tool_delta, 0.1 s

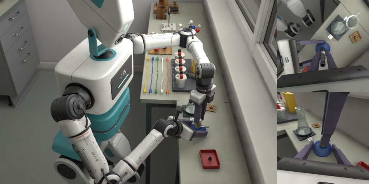R 265 951 994, 66 52 54, 63 0 -78, 82. L 267 895 994, 0 100 0, 69 0 72, 26. Base. Camera 967, -1 60 80, 100 1 0

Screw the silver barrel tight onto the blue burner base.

R500500500500500500490 L500500500500500551515 B500500500
